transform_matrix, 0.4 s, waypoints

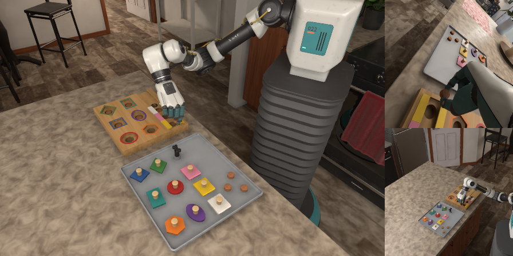R 466 -339 73, 0 0 -100, 49 87 0, 8, tips 15 29 124, 15 60 125, 7 45 63, -10 43 56, -22 42 51. Base. Camera 1086 105 662, -66 -40 -64, -51 86 -1
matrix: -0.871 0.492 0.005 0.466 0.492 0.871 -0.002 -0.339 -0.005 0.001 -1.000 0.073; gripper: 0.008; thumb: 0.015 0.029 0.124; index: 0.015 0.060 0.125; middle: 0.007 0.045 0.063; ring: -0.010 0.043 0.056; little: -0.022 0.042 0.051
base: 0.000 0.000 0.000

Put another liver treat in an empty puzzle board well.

matrix: -0.947 0.320 0.007 0.428 0.320 0.947 -0.001 -0.413 -0.007 0.002 -1.000 0.057; gripper: 0.000; thumb: 0.016 0.042 0.120; index: 0.017 0.048 0.122; little: -0.021 0.041 0.051
